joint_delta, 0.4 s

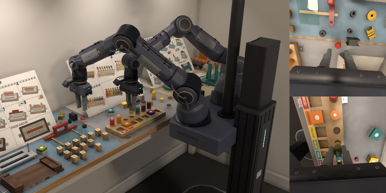R joints -47 69 19 68 -31 66 -15, 349 252 82, 0 0 -100, 100 0 0, 21. L joints 25 38 7 77 -27 62 -98, 520 414 80, -1 -1 -100, 100 0 -1, 33. Torso joints 485. Base. Camera -778 1435 840, 61 -69 -40, -75 -66 1

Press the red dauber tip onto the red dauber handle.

R501503498504498491502479 L500504498503497489503500 B500500500
